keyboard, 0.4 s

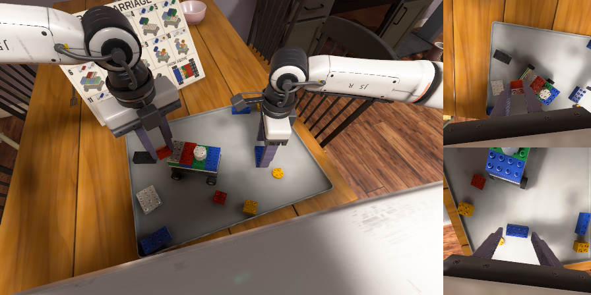R 116 480 304, 0 100 0, 1 0 100, 76. L -142 402 258, 0 100 0, 81 0 58, 30. Base. Head -14 57. Camera 1290, 0 84 55, 100 0 0

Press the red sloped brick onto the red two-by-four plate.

L> d18 r3 w5 q16 x30
